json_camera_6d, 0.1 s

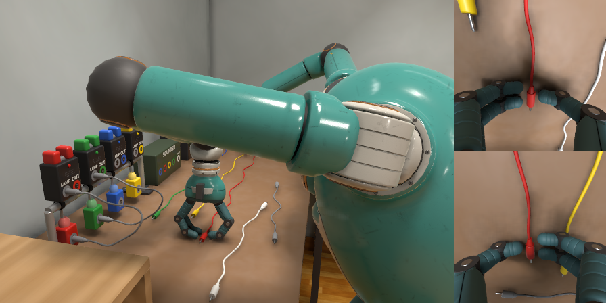R 116 11 1409, 3 90 43, -97 -8 23, 19, tips 0 -19 129, 12 17 129, -12 18 131. L -52 194 799, -4 99 15, 96 8 -25, 19, tips 0 19 129, 12 -17 130, -12 -17 130. Base. Camera 414, 0 -96 -29
{"right": {"position": [0.116, 0.011, 1.409], "rotation": [-0.248, 0.425, -0.871, -0.968, -0.084, 0.235], "gripper": 0.019, "thumb": [0.000, -0.019, 0.129], "index": [0.012, 0.017, 0.129], "middle": [-0.012, 0.018, 0.131]}, "left": {"position": [-0.052, 0.194, 0.799], "rotation": [0.262, -0.134, 0.956, 0.964, 0.077, -0.253], "gripper": 0.019, "thumb": [0.000, 0.019, 0.129], "index": [0.012, -0.017, 0.130], "middle": [-0.012, -0.017, 0.130]}, "base": [0.000, 0.000, 0.000]}

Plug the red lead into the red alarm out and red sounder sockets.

{"right": {"position": [0.117, 0.014, 1.410], "rotation": [-0.247, 0.424, -0.871, -0.969, -0.082, 0.235], "gripper": 0.020, "thumb": [0.000, -0.019, 0.130], "index": [0.012, 0.017, 0.131], "middle": [-0.012, 0.018, 0.131]}, "left": {"position": [-0.052, 0.196, 0.799], "rotation": [0.263, -0.135, 0.955, 0.964, 0.076, -0.255], "gripper": 0.019, "thumb": [0.000, 0.019, 0.129], "index": [0.012, -0.018, 0.131], "middle": [-0.012, -0.018, 0.130]}, "base": [0.000, 0.000, 0.000]}
